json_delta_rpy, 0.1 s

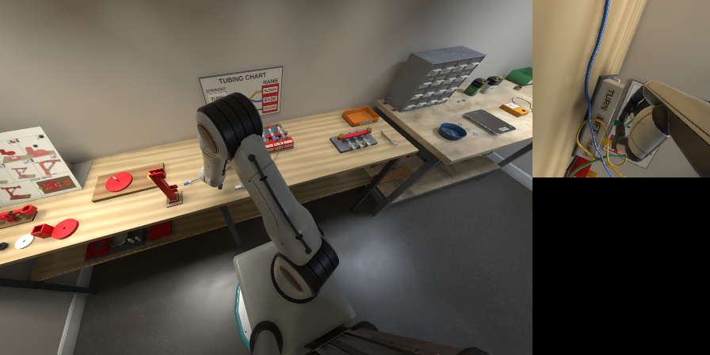R 715 12 927, 43 -86 -30, 90 44 1, 0, tips 25 51 155, 26 79 157, 9 64 89, -14 61 79, -31 59 72. Base. Camera 10 130 1589, 55 -22 -81, -37 -93 0

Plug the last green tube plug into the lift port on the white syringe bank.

{"arm": {"position": {"x": -0.1, "y": -0.2, "z": -1.2}}}
